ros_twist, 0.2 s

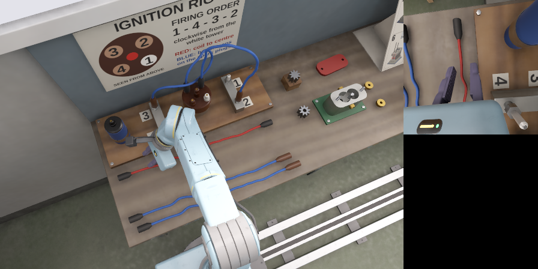R 486 85 64, 3 59 -81, 99 7 9, 28. Base. Camera 190 44 939, 31 -15 -94, -38 -92 2

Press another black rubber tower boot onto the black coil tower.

twist: {linear: {x: -0.016, y: 0.114, z: -0.029}, angular: {x: 0.44, y: 0.25, z: -0.26}}
gripper: {position: 0.028}
cmd_vel: {linear: {x: 0.000, y: 0.000}, angular: {z: 0.00}}
